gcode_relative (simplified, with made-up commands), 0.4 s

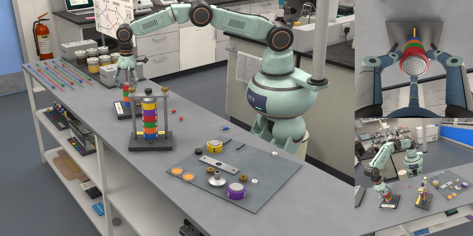R 624 -285 138, 1 -1 -100, 66 75 0, 55, tips 0 -34 146, 32 18 147, -31 18 147. Base. Camera 1167 1334 783, -40 -81 -44, -89 45 -2

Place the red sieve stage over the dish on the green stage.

G91 G1 X0.0 Y0.0 Z0.0 A0.0 B0.0 C0.0 S66.7
M100 (thumb) 0.0 -15.4 2.1
M100 (index) 17.8 9.1 3.1
M100 (middle) -17.8 9.0 3.3
